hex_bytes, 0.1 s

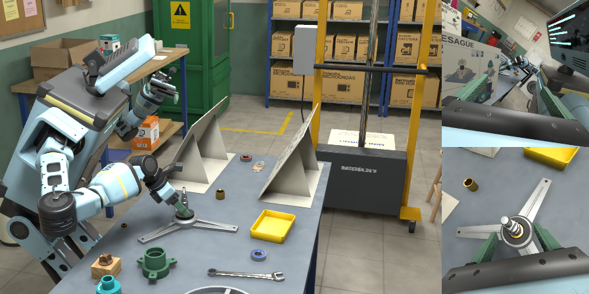R -131 785 1489, 53 81 24, 41 0 -91, 75. L -242 557 2030, 12 7 -99, -91 -40 -14, 110. Base. Camera 847, 0 36 93, 100 0 0

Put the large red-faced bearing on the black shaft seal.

85180572C800800800515800800800800800800000800800800
